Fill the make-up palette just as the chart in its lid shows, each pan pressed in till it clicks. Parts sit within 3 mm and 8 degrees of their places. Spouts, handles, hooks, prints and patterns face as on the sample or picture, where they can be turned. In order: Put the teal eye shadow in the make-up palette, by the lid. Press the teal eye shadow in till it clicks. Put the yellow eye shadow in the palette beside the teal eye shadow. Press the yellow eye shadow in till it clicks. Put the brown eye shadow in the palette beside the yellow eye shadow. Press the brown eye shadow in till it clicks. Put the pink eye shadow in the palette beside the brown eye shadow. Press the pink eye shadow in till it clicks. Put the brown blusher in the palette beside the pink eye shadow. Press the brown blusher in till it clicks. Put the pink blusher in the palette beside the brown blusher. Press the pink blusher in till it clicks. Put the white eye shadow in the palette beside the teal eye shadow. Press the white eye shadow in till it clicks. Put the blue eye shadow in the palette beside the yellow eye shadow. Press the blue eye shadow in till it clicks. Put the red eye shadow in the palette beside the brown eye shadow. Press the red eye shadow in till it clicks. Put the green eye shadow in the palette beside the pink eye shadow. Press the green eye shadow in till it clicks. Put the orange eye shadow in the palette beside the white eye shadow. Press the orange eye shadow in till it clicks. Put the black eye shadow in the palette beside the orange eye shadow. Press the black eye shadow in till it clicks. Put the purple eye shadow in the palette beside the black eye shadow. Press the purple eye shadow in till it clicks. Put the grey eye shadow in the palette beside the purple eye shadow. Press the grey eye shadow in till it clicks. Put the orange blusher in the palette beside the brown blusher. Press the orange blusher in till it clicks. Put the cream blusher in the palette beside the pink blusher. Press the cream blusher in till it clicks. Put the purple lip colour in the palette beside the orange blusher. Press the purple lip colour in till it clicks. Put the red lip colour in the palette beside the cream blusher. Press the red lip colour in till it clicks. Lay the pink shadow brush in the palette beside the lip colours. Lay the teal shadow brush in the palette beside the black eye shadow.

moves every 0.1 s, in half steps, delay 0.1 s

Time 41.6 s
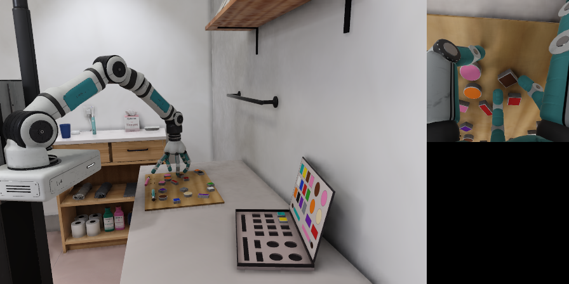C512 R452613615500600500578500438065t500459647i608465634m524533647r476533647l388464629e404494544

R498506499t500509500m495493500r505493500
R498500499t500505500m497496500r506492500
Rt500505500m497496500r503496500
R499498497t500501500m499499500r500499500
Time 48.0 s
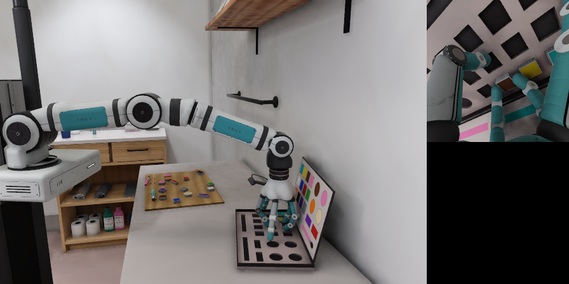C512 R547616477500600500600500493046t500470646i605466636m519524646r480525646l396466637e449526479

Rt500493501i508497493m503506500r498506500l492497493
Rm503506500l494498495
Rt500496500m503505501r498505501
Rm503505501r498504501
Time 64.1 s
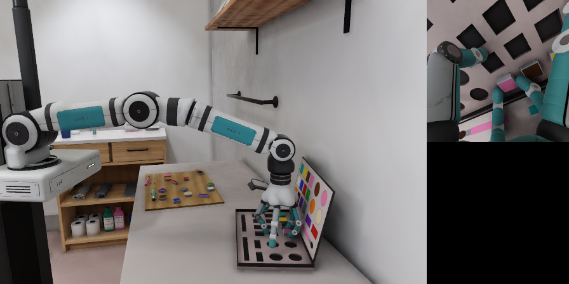C512 R546616466500600499600500495058t500463646i610464632m521530646r478530646l388464629e449524474

R498474499t500509500m496493500r505493500
R499476497501500498500t500511500m494491500r506491500
R499488497502500496500t500511500m494491500r507491500
R501494498500502496500t500511500m493491500r507491500
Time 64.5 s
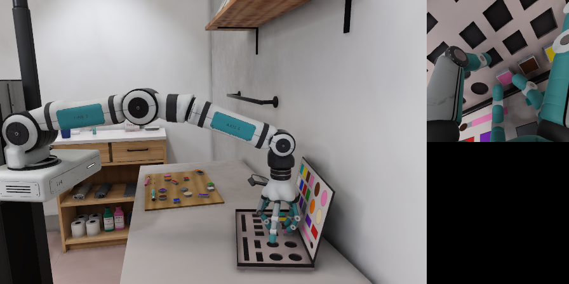C512 R547612466501600500600499495041t500473647i610464631m517524646r483523646l388464629e448522474

R503494499500502496500t500510500m493491500r507491500
R502496501500500496500t500505500m497496500r503496500
R501498498500500496500t500504500m497496500r503496500
R501498498500500496500t500502499m499498499r501498499
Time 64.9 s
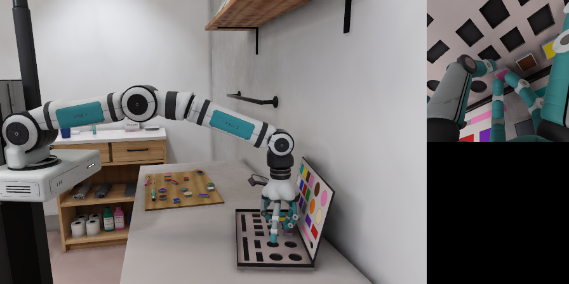C512 R548612466504600500600496495020t500483647i611464631m511515647r489515647l388464629e448520474

R501500498500500496500t500503499i499500500m498498499r501498499l501500502
R501500498t500501500i502499498m499498500r501498500l499500500
R503500499t500502499i502499498m499498499r501498499l501500502
R503502499i501500499l504501504
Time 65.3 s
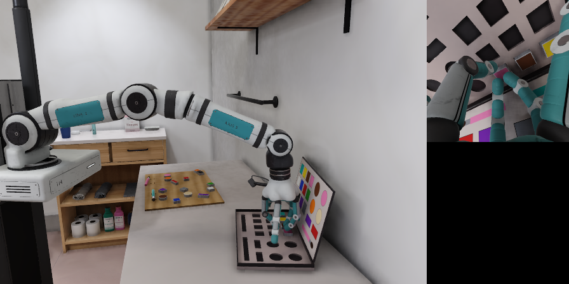C512 R549612466506600500600494495015t500485646i609464633m509513646r491513646l387463629e447519474

R500504500t500499500i503499497m500499500r501500500l501500500
R498508499t500498501i504499496m500500501r500501501l499500499
R496512498i504499496
R495524497
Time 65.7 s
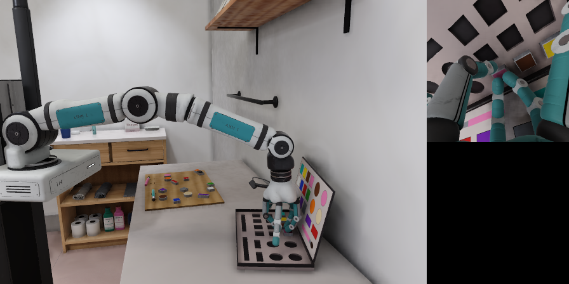C512 R549613466506600500600494495014t500485646i609464632m509512646r491512646l390464632e448521474

R492538498i504499496l496499496
R489550499i504499496m500502501
R485560498i504499496m500504502
R482560499m499505503
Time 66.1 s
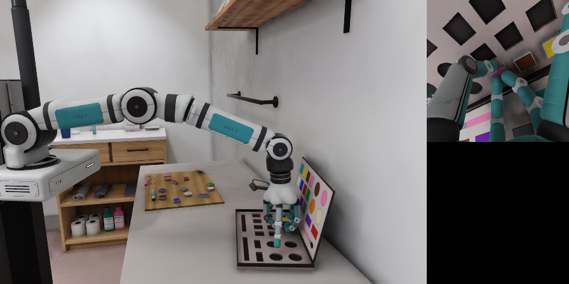C512 R550615466509600500599491495011t500485646i610464632m509509644r491509644l390464632e448522474

Rm499507505r501504503
Rm499508505
Rm499509506r501505504
R480556498r501506504
R480544498m498510507r501507505
R480528498m498511507r501508505
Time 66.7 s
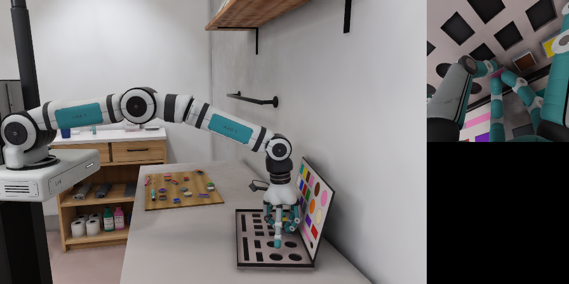C512 R550615467510600500599490495011t500485646i610465632m509508643r491509643l389464631e448522474

R483506498m498511506r501508505
R485484498m499510505r500508505
R483466502r500506504
R475456512t500499500m501503501r499501500
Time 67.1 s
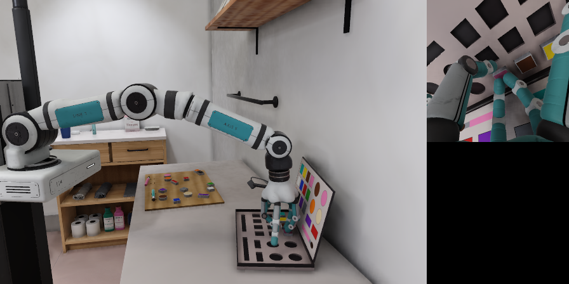C512 R548613467506600500600494495020t500485646i610465632m507518649r491518649l389464631e447519474

R456466526499500502500t500495500m504499497r497499497
R438484539t500492500m506500497r495501497
R420496550t500489500m508503497r494505498
R410498555501500503500t500489500m508507499r493508499
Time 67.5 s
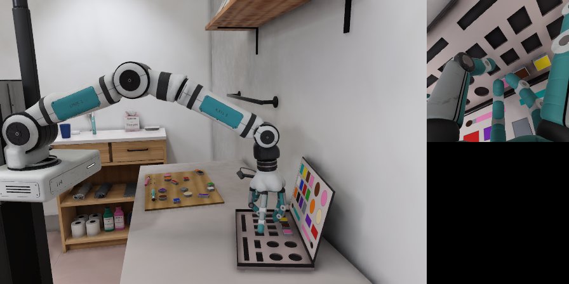C512 R540607472506600499600494495024t500480646i610465632m510518648r489517647l389464631e443504477

R405498560t500489500m508509500r493509500
R405498560t500489500m507510500r492510500
R405498560501500503500t500488500m507510500r492510500
R405498560t500488500m507510500r493510500
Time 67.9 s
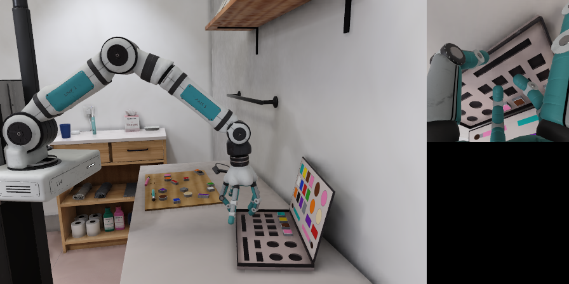C512 R518607487505600499600495494053t500465646i610465632m520528647r480528647l389464631e433487483

R405500560t500490500m507509500r494509500
R405500560501500503500
R405498560
R405498560501500503500
